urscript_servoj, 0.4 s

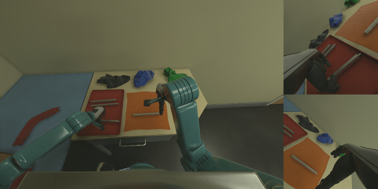R joints 21 -6 -30 132 -16 -115 20, 400 -85 1024, 0 0 -100, 100 0 0, 96, tips 15 -12 123, 21 106 124, 4 106 125. L joints 8 44 -36 117 10 -63 48, 400 238 833, 0 0 -100, -100 4 0, 18, tips 17 -24 107, 17 -69 108, 6 -43 74. Torso joints 377. Base. Head 0 52. Camera 121 0 1427, 62 0 -78, 0 -100 0
servoj([0.3617, -0.0990, -0.5204, 2.2960, -0.2857, -2.0073, 0.3425]) # right
rq_move(0) # right
set_thumb([0.015, -0.012, 0.123]) # right
set_index([0.021, 0.106, 0.124]) # right
set_middle([0.004, 0.106, 0.125]) # right
servoj([0.1397, 0.7736, -0.6350, 2.0426, 0.1797, -1.1069, 0.8365]) # left
rq_move(208) # left
set_thumb([0.017, -0.024, 0.107]) # left
set_index([0.017, -0.069, 0.108]) # left
set_middle([0.006, -0.043, 0.074]) # left
set_torso([0.377])
set_base([0.000, 0.000, 0.0000])
set_head([0.0005, 0.8996])

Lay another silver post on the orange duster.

servoj([0.1333, 0.7820, -0.6369, 2.0363, 0.1837, -1.0850, 0.8296]) # left
rq_move(215) # left
set_thumb([0.017, -0.024, 0.106]) # left
set_index([0.017, -0.067, 0.107]) # left
set_middle([0.006, -0.043, 0.075]) # left
set_head([0.0005, 0.8985])
